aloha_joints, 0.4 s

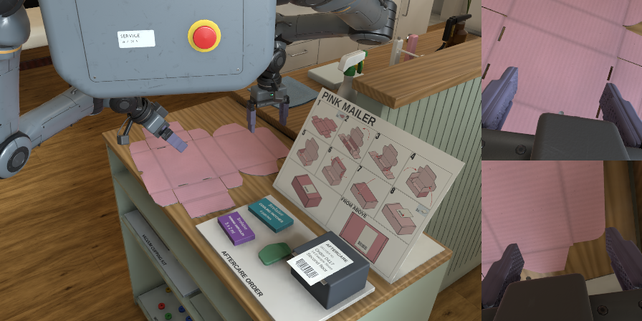R joints 50 44 -74 85 -73 -26 108, 451 -275 100, 0 0 -100, 27 -96 0, 94. L joints 2 18 -30 100 -49 -44 22, 396 6 107, 27 -54 -80, -90 -44 0, 94. Torso joints 637. Base. Camera -750 -5 801, 82 -13 -56, -15 -99 1
[0.043, 0.316, -0.530, 1.749, -0.858, -0.767, 0.381, 1.00, 0.872, 0.767, -1.294, 1.486, -1.280, -0.458, 1.878, 1.00, 0.637, 0.000, 0.000, 0.000]

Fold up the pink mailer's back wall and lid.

[0.019, 0.307, -0.593, 1.634, -0.706, -0.696, 0.239, 1.00, 0.872, 0.768, -1.293, 1.487, -1.280, -0.458, 1.878, 0.57, 0.637, 0.000, 0.000, 0.000]
